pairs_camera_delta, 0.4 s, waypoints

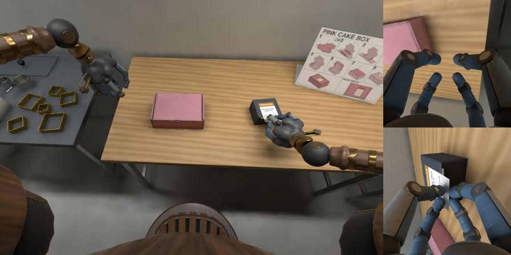R 381 -29 860, -9 -41 91, -66 71 25, 17, tips 0 -18 178, 16 1 176, 0 18 177, -18 -1 177. L -319 -168 808, 26 42 87, -79 61 -5, 40, tips 0 30 179, 30 0 179, 0 -30 179, -29 0 179. Base. Camera 808, 0 -51 -86

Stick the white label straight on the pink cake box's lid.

R: position x=+1 y=-1 z=+1 rotation rx=+0.0 ry=+0.1 rz=+0.0 grip=-17 thumb thumb_x=+0 thumb_y=+15 thumb_z=-10 index index_x=-20 index_y=-1 index_z=-13 middle middle_x=+0 middle_y=-22 middle_z=-15 ring ring_x=+23 ring_y=+1 ring_z=-15 | L: position x=+0 y=+0 z=+0 rotation rx=-0.1 ry=+0.0 rz=+0.0 grip=+1 thumb thumb_x=+0 thumb_y=+0 thumb_z=+0 index index_x=+0 index_y=+0 index_z=+0 middle middle_x=+0 middle_y=-1 middle_z=+0 ring ring_x=+0 ring_y=+0 ring_z=+0 | base forward=+0 left=+0 turn_left=+0.0
